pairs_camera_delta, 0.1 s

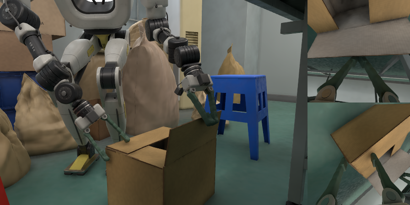R -134 159 763, 64 77 5, 67 -59 46, 81. L 185 60 688, 27 90 -33, 88 -9 47, 0. Camera 507, -1 -99 -15

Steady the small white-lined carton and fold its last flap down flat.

R: position x=+0 y=+1 z=+1 rotation rx=+0.0 ry=+0.0 rz=+0.2 grip=-1 | L: position x=-26 y=+1 z=+22
